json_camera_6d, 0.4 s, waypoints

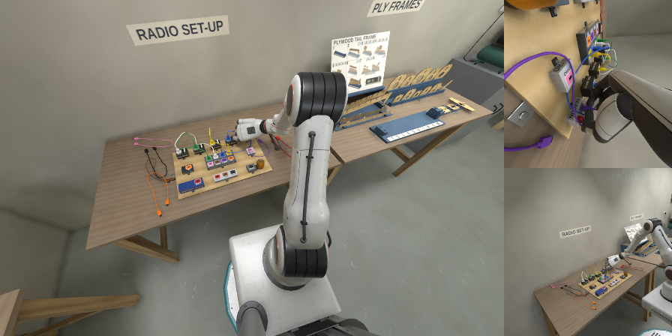R -53 -196 971, -24 -21 95, -95 24 -19, 0, tips 22 54 152, 27 84 156, 9 62 98, -14 59 85, -31 57 77. Base. Camera 715, 0 -59 -81
{"arm": {"position": [-0.053, -0.196, 0.971], "rotation": [0.189, 0.947, 0.258, -0.953, 0.241, -0.186], "gripper": 0.000, "thumb": [0.022, 0.054, 0.152], "index": [0.027, 0.084, 0.156], "middle": [0.009, 0.062, 0.098], "ring": [-0.014, 0.059, 0.085], "little": [-0.031, 0.057, 0.077]}, "base": [0.000, 0.000, 0.000]}

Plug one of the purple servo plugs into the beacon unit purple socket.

{"arm": {"position": [-0.051, -0.192, 0.976], "rotation": [0.191, 0.947, 0.260, -0.952, 0.243, -0.185], "gripper": 0.010, "thumb": [0.026, 0.043, 0.156], "index": [0.024, 0.087, 0.156], "middle": [0.009, 0.062, 0.105], "ring": [-0.014, 0.058, 0.092], "little": [-0.030, 0.056, 0.084]}, "base": [0.000, 0.000, 0.000]}
